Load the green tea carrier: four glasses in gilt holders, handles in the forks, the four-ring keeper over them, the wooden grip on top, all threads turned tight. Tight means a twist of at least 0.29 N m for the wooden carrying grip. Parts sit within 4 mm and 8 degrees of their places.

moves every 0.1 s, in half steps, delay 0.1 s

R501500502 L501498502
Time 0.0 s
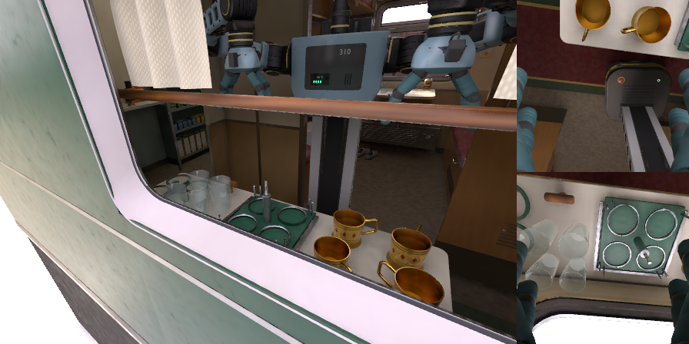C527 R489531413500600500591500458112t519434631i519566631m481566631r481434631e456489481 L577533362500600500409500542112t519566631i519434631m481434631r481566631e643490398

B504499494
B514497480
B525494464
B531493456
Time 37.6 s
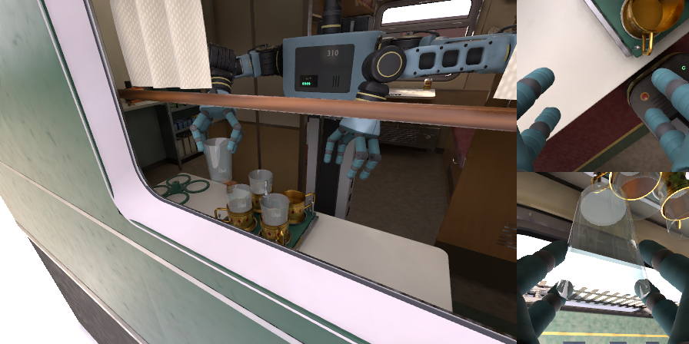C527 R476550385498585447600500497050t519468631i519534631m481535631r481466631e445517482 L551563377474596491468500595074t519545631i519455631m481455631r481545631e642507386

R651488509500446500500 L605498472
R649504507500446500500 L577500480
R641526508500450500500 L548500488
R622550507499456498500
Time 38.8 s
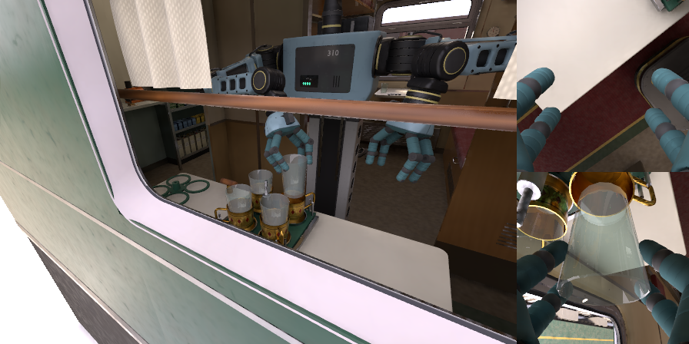C527 R519566387525585453588500547050t519468631i519534631m481535631r481466631e454526469 L572563372475596492468500595074t519545631i519455631m481455631r481545631e658508400

hold
hold
hold
R498504504503500500500
R497514502506498501500
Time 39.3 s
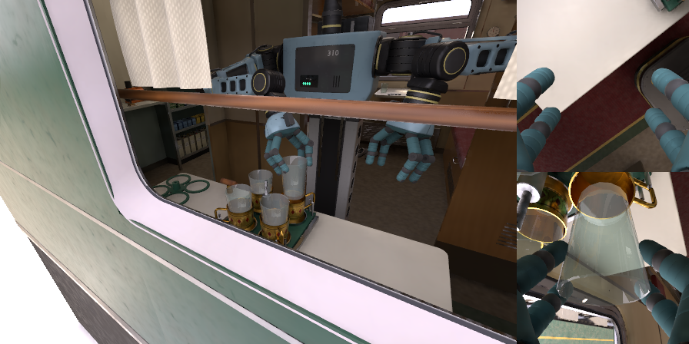C527 R519566387525585453588500547050t519468631i519534631m481535631r481466631e454526470 L572563372475596492468500595074t519545631i519455631m481455631r481545631e658508400

R497532502
R497548502
R497560502503500500500
R498564504
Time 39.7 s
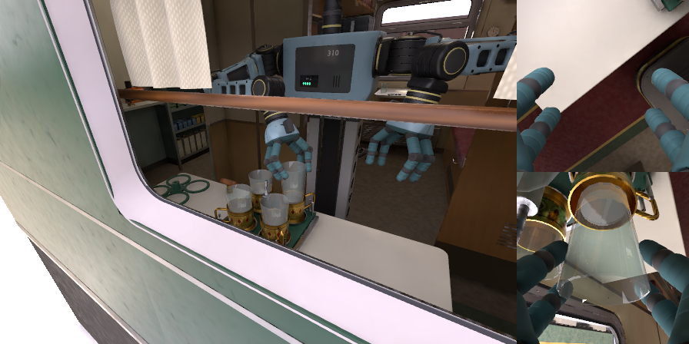C527 R518572387525586456588499547050t519468631i519534631m481535631r481466631e455528469 L572563372475596492468500595074t519545631i519455631m481455631r481545631e658508400

R498558504
R498548504
R500532503
R501518504
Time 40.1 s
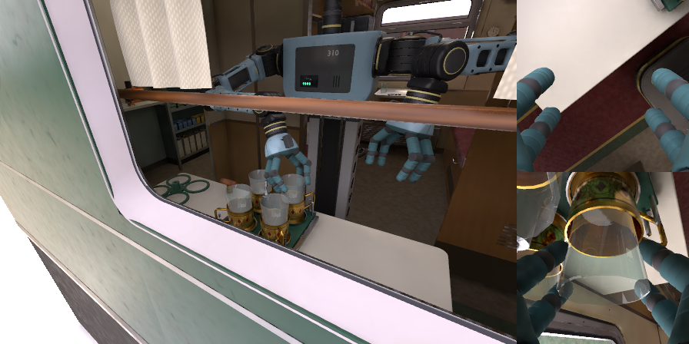C527 R518581387525587456588499547050t519468631i519534631m481535631r481466631e456532470 L572563372475596492468500595074t519545631i519455631m481455631r481545631e658508400

hold
R500502503t500512498i500481496m500481496r500519496
Rt500504499i500494499m500493499r500506499
R498500501500498500500t500499500i500501500m500501500r500499500
R500498503t500497500i500503500m500503500r500497500
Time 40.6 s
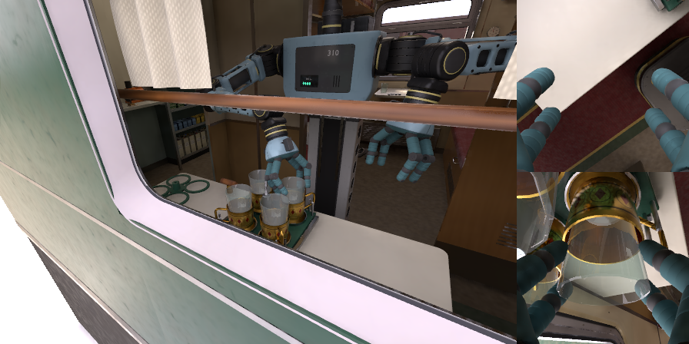C527 R518582387524586456588499547051t519467631i519535631m481536631r481466631e456533470 L572563372474596492468500595074t519545631i519455631m481455631r481545631e658508400

R500492503t500495500i500505500m500505500r500495500
R500476503t500489500i500509500m500509500r500490500
R498458501m500509500r500492500
R497438502t500494500i500505500m500504500r500495500
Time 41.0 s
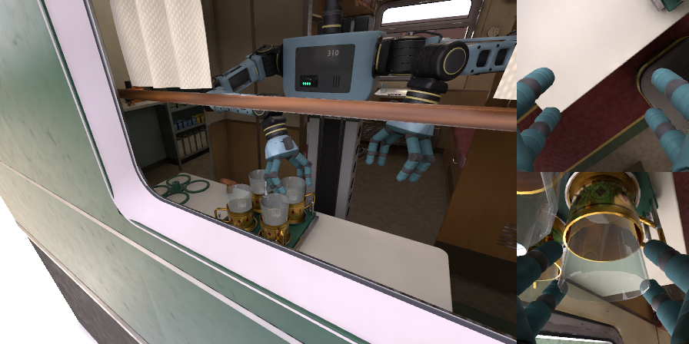C527 R518581387525587456588499548065t519459631i519541631m481542631r481459631e456533470 L572563372475596492468500595074t519545631i519455631m481455631r481545631e658508400

R492428506t500508500i500493500m500493500r500507500
R474432516t500513500i500488500m500488500r500512500
R452446526500498500500t500513500i500488500m500488500r500512500
R422466543500496500500t500512500i500488500m500488500r500512500
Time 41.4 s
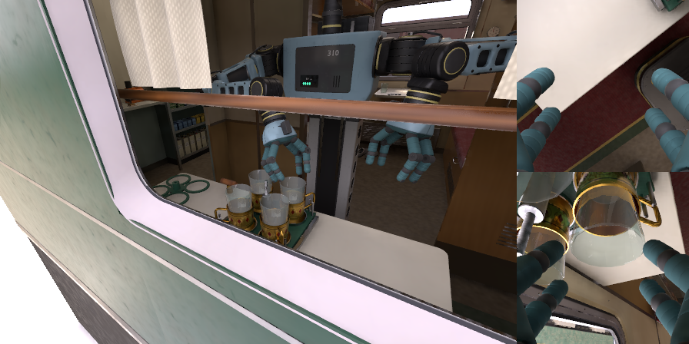C527 R516570388525586456588499548055t519465631i519536631m481538631r481464631e454529470 L572563372474596492468500595074t519545631i519455631m481455631r481545631e658508400

R396484554500496500500t500505500i500495500m500489500r500505500
R379500564500496500500t500505500i500495500m500495500r500505500
R369512568500496500500t500500501i500499500r500501500
R366524570500494500500t500505500i500492499m500494499r500508499
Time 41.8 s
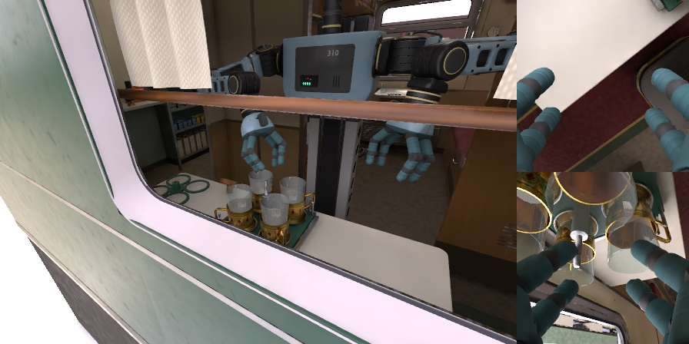C527 R501568395526586456587499550040t519473631i519529631m481528631r481471631e447526482 L571563372474596492468500595074t519545631i519455631m481455631r481545631e658508400

R364532572t500501500i500497500m500498500r500503500
R364540572501494502500t500506498i500491498m500490498r500509498
R364544572t500499500i500501500m500501500r500499500
R364546572501496502500i500501500m500501500
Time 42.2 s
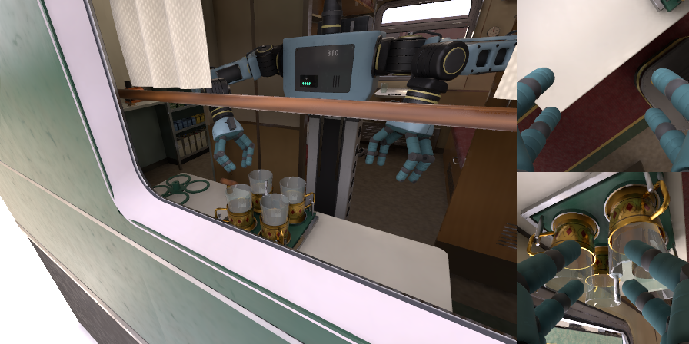C527 R479573406527586457585499552030t519477630i519523630m481523630r481477630e441525500 L571563372474596492468500595074t519545631i519455631m481455631r481545631e658508400

R364546572501496502500i500503501r500497501
R366544570500496500500
R366544570500496500500
R366544570500496500500
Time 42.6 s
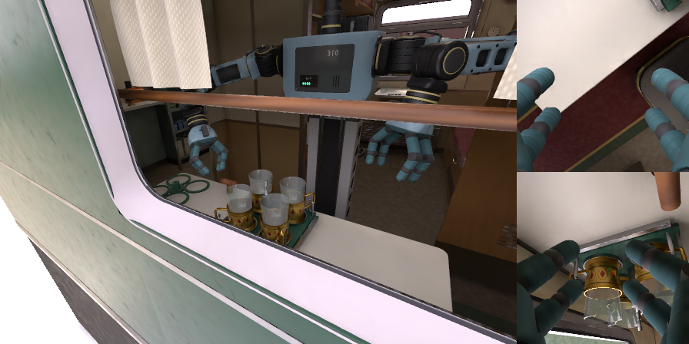C527 R458580416528586458584499554035t519475631i519525631m481525631r481475631e441523514 L571563372474596492468500595074t519545631i519455631m481455631r481545631e658508400

R366546570501494502500
R368546569
R373542566500496503500
R391536557500496503500
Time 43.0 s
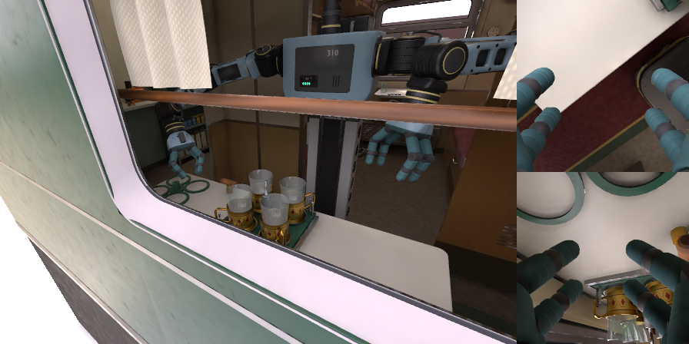C527 R437587426529586459582499557035t519475631i519526631m481525631r481475631e441523521 L571563372475596492468500595074t519545631i519455631m481455631r481545631e658508400

R413528547
R444520532
R469510519
R487504509
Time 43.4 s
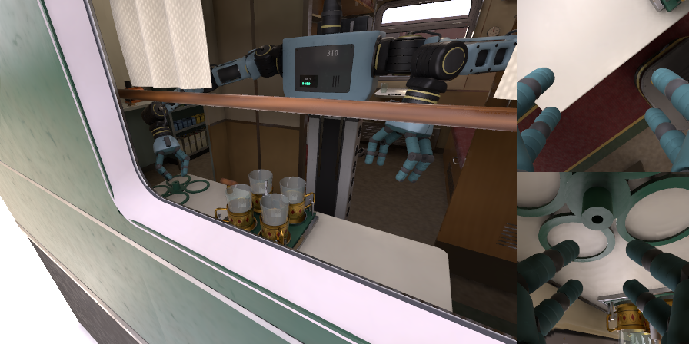C527 R424592433530586459581499558035t519475631i519526631m481525631r481475631e442524521 L571563372475596492468500595074t519545631i519455631m481455631r481545631e658508400

hold
hold
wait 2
R502504499
R502512499
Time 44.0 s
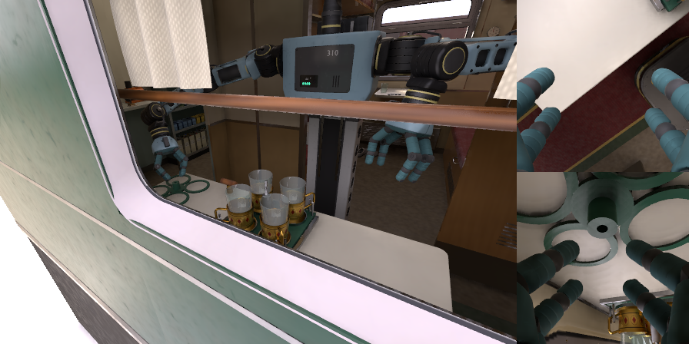C527 R422592434529587459581500558035t519475631i519526631m481525631r481475631e442524521 L571563372475596492468500595074t519545631i519455631m481455631r481545631e658508400

R503524500
R503534500t500506500i500494500m500495500r500506500
R503536500t500502500i500498500m500499500r500502500
R501532502t500506498i500490497m500491498r500510497
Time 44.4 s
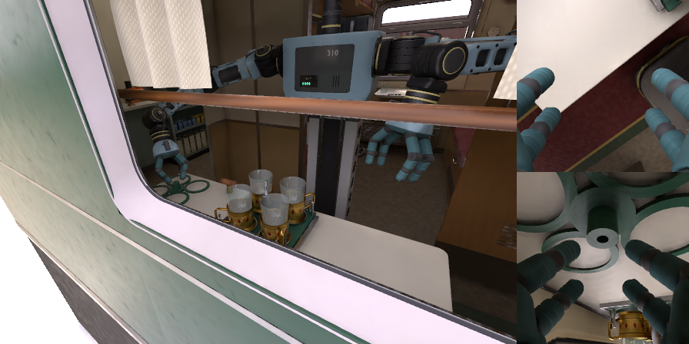C527 R423596434529587460581500558030t519477631i519524631m481524631r481477631e442525520 L571563372475596492468500595074t519545631i519455631m481455631r481545631e658508400

R501520502t500505500i500495500m500496500r500505500
R501512502
Ri500503501m500498501r500502501
Rt500497500m500497501r500503501
